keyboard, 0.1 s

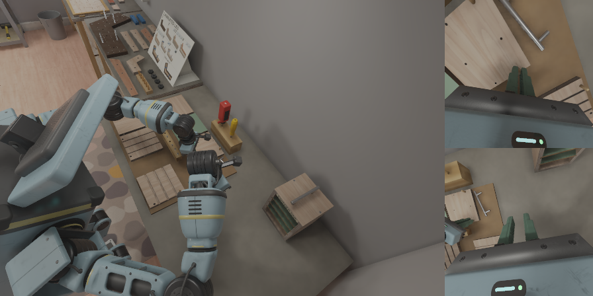R 75 702 377, 34 92 21, 53 0 -85, 20. L -36 889 610, 20 98 -5, -23 0 -97, 6. Base. Camera 944, 9 79 60, 99 -11 0

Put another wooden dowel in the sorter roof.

L> f2 s1 x6
